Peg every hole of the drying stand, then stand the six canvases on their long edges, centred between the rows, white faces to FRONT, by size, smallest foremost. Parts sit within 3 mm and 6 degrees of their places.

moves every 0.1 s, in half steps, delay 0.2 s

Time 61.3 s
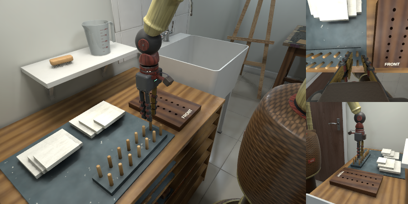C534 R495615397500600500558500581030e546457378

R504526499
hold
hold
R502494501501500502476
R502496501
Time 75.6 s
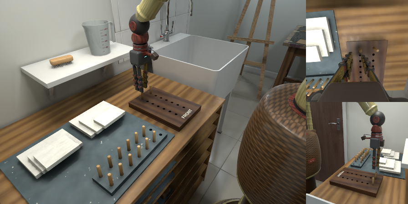C534 R485611442500600500561500579030e546466400

R512496381498496499500
R512496381498496499500
R512500381
R510502383498498501500
R511506392498498501500
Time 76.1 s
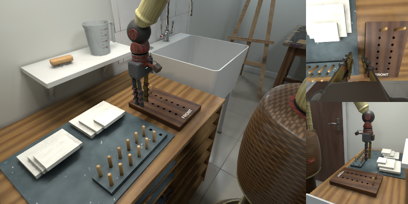C534 R487610410500600501559499581030e546458383

R510510406498498501500
R507516434
R504520460
R504514482
R503502495
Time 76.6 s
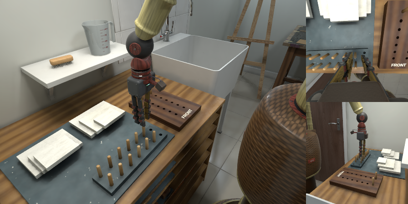C534 R489615388500600501558499582030e544457372

hold
hold
R502512499
R502528499500500500494
R502536501
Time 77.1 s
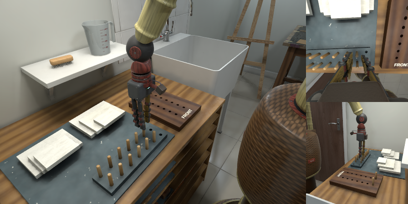C534 R489616388500600500558500582030e543458372

R501530502
R504518499
hold
R504496499
R504496501500500500476
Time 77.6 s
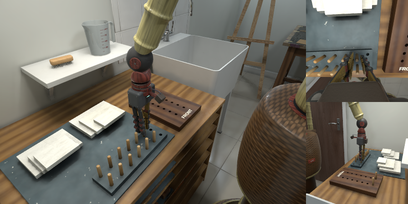C534 R489623388500600500558500582024e540463373

hold
hold
hold
hold
hold
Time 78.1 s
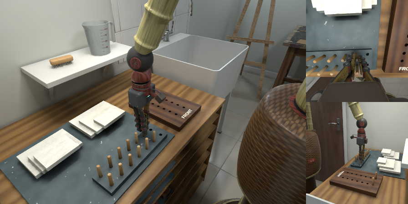C534 R489623388501600500558500582010e540463374

R502494499
R502478499
R502458501
R504446509
R508446523
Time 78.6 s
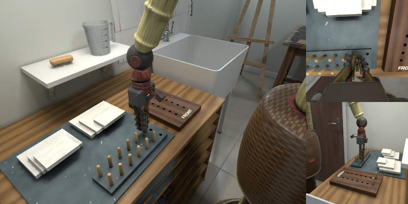C534 R489619388500600500558500582009e542460373

R511456555
R516470585
R519484605500502500500
R521492610
R521496610502502499500
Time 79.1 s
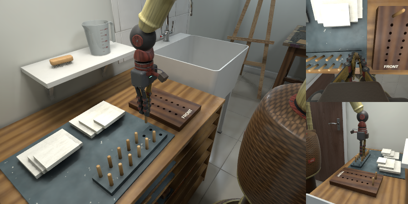C534 R492610405500600499558501581009e548455381

R520496608502502499500
R520496608502502499500
R523498610502502499500
R521498610502502501500
R520498608502502501500
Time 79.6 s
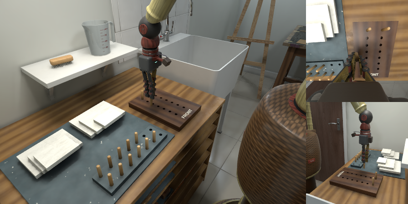C534 R497610435500600499560501580009e552460397

R521504604502502499500
R519512594
R513524565
R508530531
R503522510
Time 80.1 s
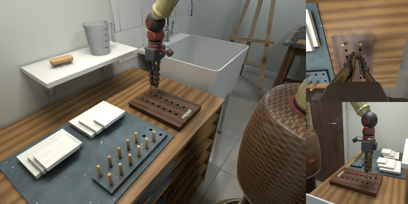C534 R501613460500600498561501579009e554468411

R502512499
R502510499
R502512499
hold
hold
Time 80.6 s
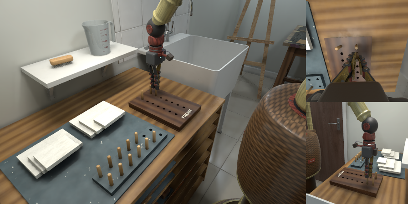C534 R501618462500600500561500579009e552471413

hold
hold
R504508499
R502518499
R502520499
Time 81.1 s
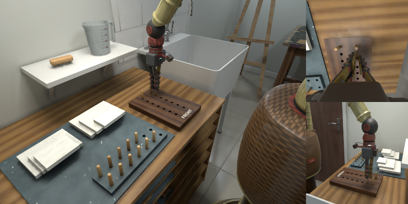C534 R501619461500600500561500579009e552472413

R502512499500500500510
hold
R504500499
hold
hold
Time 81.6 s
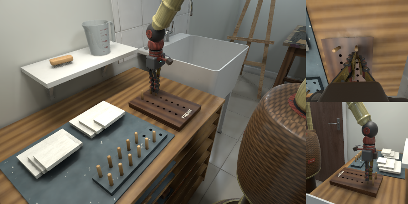C534 R501623461500600500561500579010e551474414

hold
R502492499501500502511
R502476499
R502456499
R502442491
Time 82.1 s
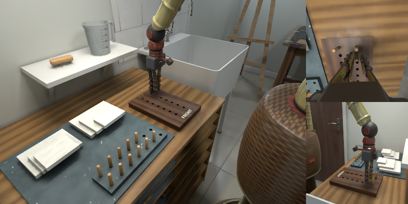C534 R501622461500600500561500579029e552473414

R504444474
R501458440
R498476407
R499490386
R497494381499498498500
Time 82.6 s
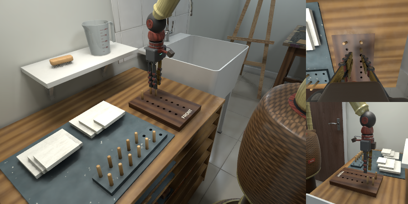C534 R501611449500600500561500579030e554462404

R501498378
R499496378498498501500
R501498378498496501500
R499496378
R499498378498498501500
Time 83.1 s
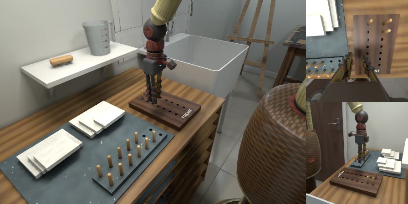C534 R500610417500600501559499581030e553455387

R497500381498498501500
R499506388
R499510403
R500516430
R501518456
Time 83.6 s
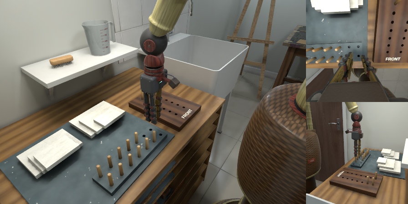C534 R499612386501600501558499581030e550452371

R503512481
hold
hold
hold
R502512499
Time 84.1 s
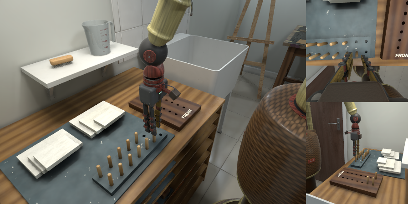C534 R499615381500600500558499581030e548454368

R502530499500500500494
R502538501
R501532502
R502516499
R504504499
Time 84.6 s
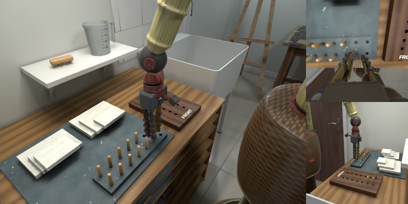C534 R499622381501600500558499581026e544459370

hold
R504496499501500502476
hold
hold
hold
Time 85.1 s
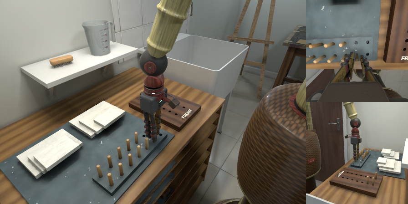C534 R499623381500600500558500581014e544460370

hold
hold
R502494501
R502478501
R502462501
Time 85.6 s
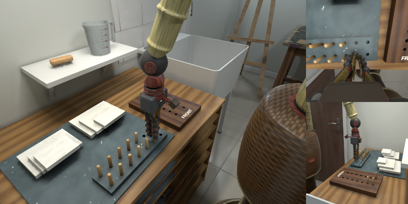C534 R499623381500600500558500581009e544459370

R502450506
R500448516
R496456547
R491468577
R490482596
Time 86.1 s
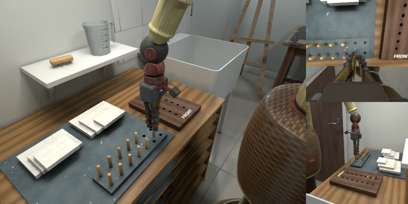C534 R499612385499600501558500581009e550452371

R490492602500502500500
R490496604
R490496602502502499500
R490496602502504499500
R490498604
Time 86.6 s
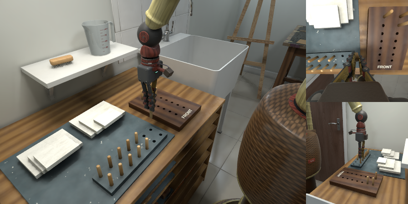C534 R495610412500600499559501581009e550456385

R488498604502502501500
R490498602
R491504598
R492512587502502501500
R496524557
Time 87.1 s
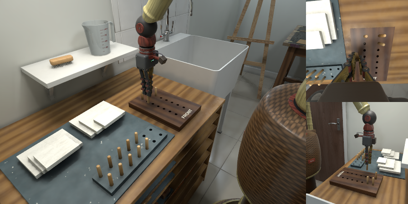C534 R491611440500600499560501580009e549463400

R499528527
R502522506
R502512499
R502510499
R504512499
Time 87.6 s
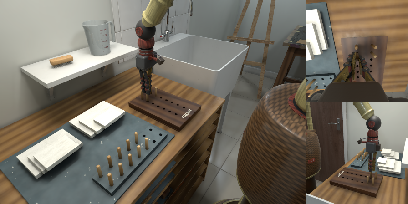C534 R490617448500600500561500579009e547470405

R502506499500500500500
hold
hold
hold
R504506499
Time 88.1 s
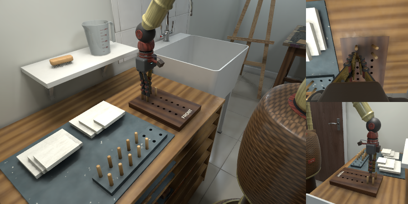C534 R490619448500600500561500579009e546471405

R502516499
R502518499
R502512499500500500510
hold
R504500499
hold
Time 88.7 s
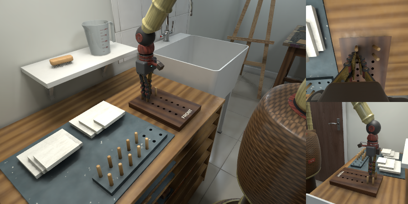C534 R490623448500600500561500579008e545474406

hold
hold
R504492499500500500511
R504476499
R502456499
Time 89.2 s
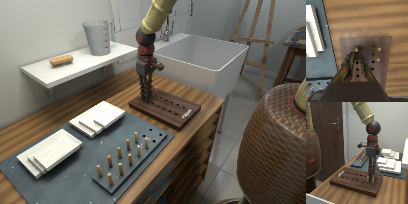C534 R490623448500600500561500579020e545474406

R499442490
R499442473
R496458437
R489478406
R488492383500498500500
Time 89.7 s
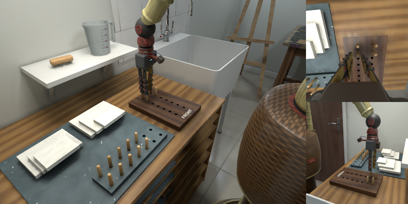C534 R490612444500600500561500579030e548464400

R486496377500496500500
R488496377
R488496377498498501500
R490498376498496501500
R489502379
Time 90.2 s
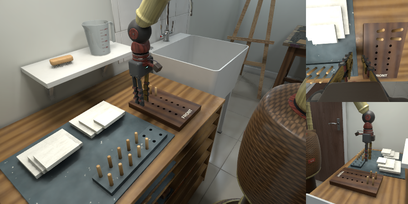C534 R486610413500600501560499580030e546458382

R489506387
R490510401
R493514427496498499500
R496518455
R499512482498500501500
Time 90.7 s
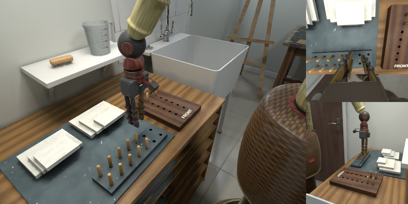C534 R483613383500600501558499581030e542458368

R503502495
hold
hold
R501512498
R501528498498500501494
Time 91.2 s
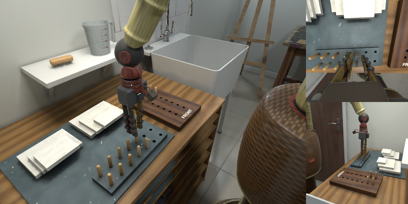C534 R483615379500600500558499581030e541459367

R504538499
R502532501501500502500
R504518499
hold
hold
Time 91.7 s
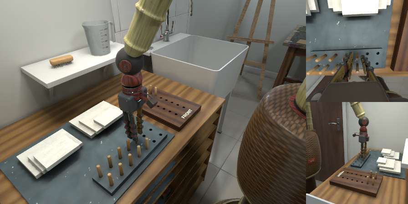C534 R483623379500600500558500581024e537465368

R504496501500500500476
hold
hold
hold
hold
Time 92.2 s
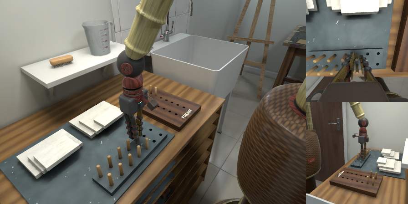C534 R483623379500600500558500581011e537465368

hold
R502494499
R502478499
R502460499
R504448507
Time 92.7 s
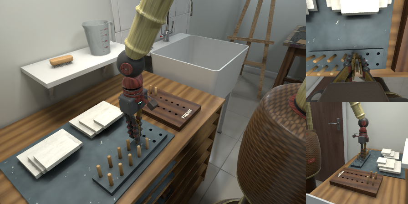C534 R483623379500600500558500581009e538464368

R509448518
R519458547
R527470578
R533482595
R535490600500502500500
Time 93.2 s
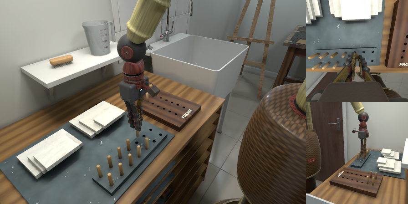C534 R485612386500600500558500582009e545456372

R535496600
R535498600502502499500
R537498602
R537496602502502499500
R537496600
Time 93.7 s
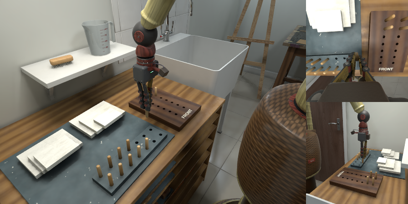C534 R493610413500600499559501581009e550457387

R535498600504502499500
R535498602504502499500
R535500600502502499500
R533504595
R531514585502502499500
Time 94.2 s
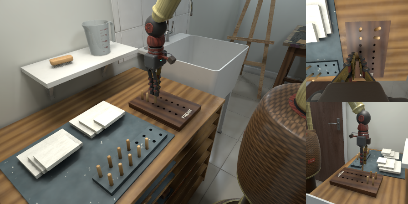C534 R502610440500600499560501580009e555460401

R522522558
R512528528
R504524507
R502514499
R502510499
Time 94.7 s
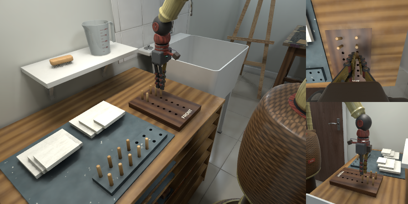C534 R508616456500600499561500579009e556466410

R504510499
R502506499
R502500499
hold
hold
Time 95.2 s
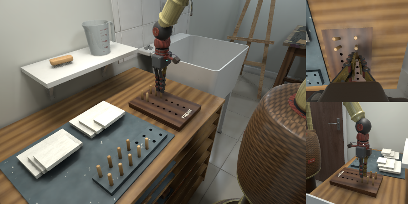C534 R507619456500600500561500579009e555468411

R502506499
R502516499
R502518499
R502512499500500500510
hold
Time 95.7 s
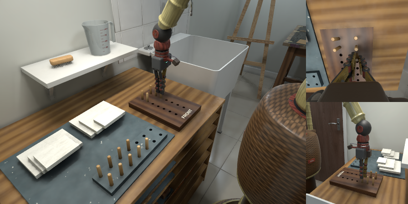C534 R507622456500600500561500579009e554470412

R504500499
hold
hold
hold
R502492499501500502510
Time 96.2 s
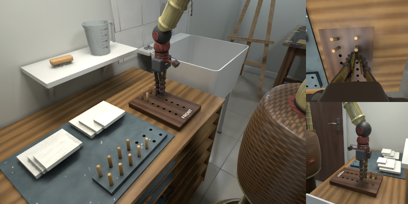C534 R507623456501600500561500579019e554471412

R502476499
R503456497
R501442487
R496442470
R489458435
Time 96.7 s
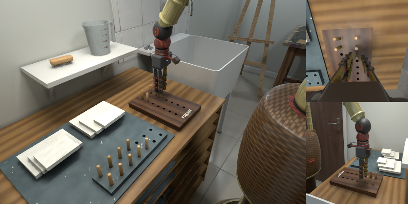C534 R507616455500600500561500579029e556465409

R484478401
R481492381499498498500
R479496375
R479496375498498501500
R481498375498496501500
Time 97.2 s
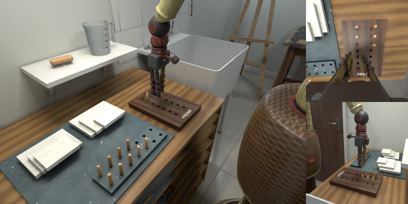C534 R503610430500600501561499580029e554457394

R480496377
R481498375498498501500
R479498373496498501500
R479500375496498501500
R482504385
